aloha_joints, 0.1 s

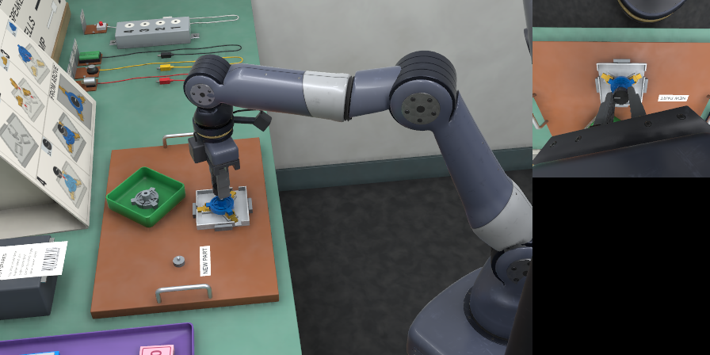R joints -40 38 49 0 92 -35, 477 346 81, 1 0 -100, -96 27 -1, 26. Torso joints 282. Base. Camera -373 848 934, 62 -44 -65, -61 -79 -5
[-0.693, 0.670, 0.860, -0.002, 1.604, -0.605, 0.23, 0.282, 0.000, 0.000, 0.000]

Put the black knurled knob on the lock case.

[-0.695, 0.672, 0.860, -0.002, 1.604, -0.626, 0.15, 0.282, 0.000, 0.000, 0.000]
